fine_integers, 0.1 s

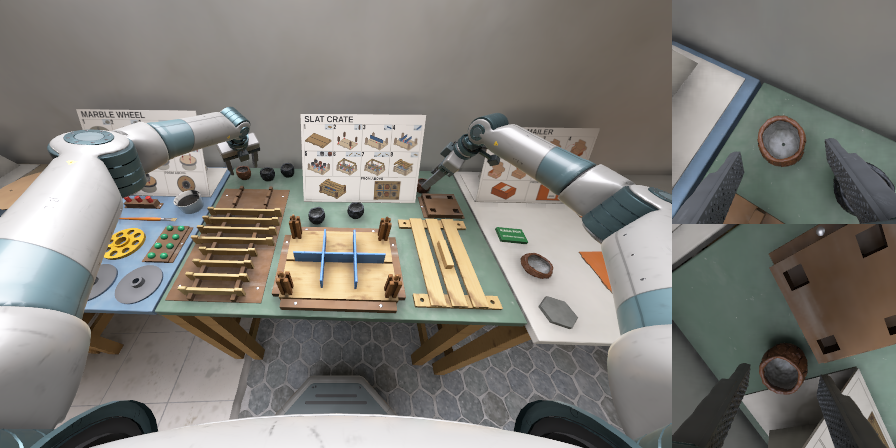R 805 -353 69, 37 18 -91, -77 61 -19, 69. L 889 367 63, 42 28 -87, 56 -83 0, 84. Base. Head 0 49. Camera 135 -1 586, 66 0 -75, 0 -100 0
80543,-35294,6889,-12307,24184,-64,6909,88927,36732,6262,-27708,-8451,-7440,8373,0,0,0,-3,8499

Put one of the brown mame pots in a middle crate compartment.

80862,-35143,6153,-12311,24181,-61,6909,88930,36732,6261,-27708,-8451,-7438,8373,1,2,-6,-7,8499
